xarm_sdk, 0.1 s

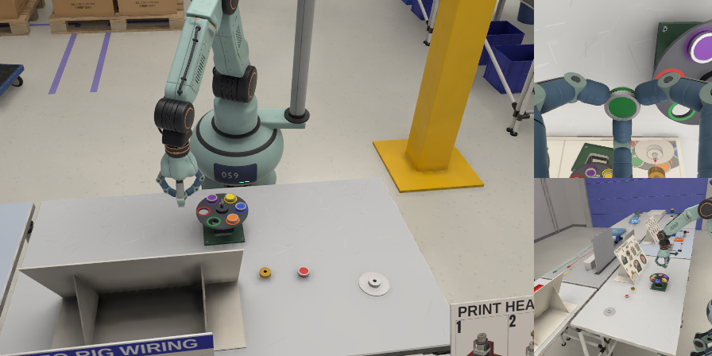R 413 -125 119, 0 -1 -100, 39 92 -1, 25, tips 0 -21 132, 18 9 131, -18 9 132. Base. Camera 1454 64 990, -79 2 -61, 1 100 2
arm.set_servo_cartesian([413.2, -125.2, 119.0, -179.4, 0.1, 157.1])
arm.set_gripper_position(150)
arm.move_thumb(0.0, -21.3, 131.5)
arm.move_index(17.9, 9.4, 131.5)
arm.move_middle(-17.8, 9.4, 131.7)
base.move(0.0, 0.0, 0.0)

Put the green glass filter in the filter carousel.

arm.set_servo_cartesian([436.0, -79.4, 123.1, -179.9, 0.0, 157.1])
arm.set_gripper_position(64)
arm.move_thumb(0.0, -17.9, 129.7)
arm.move_index(10.9, 6.4, 127.9)
arm.move_middle(-11.2, 6.1, 127.9)
base.move(-0.2, 0.1, 0.0)
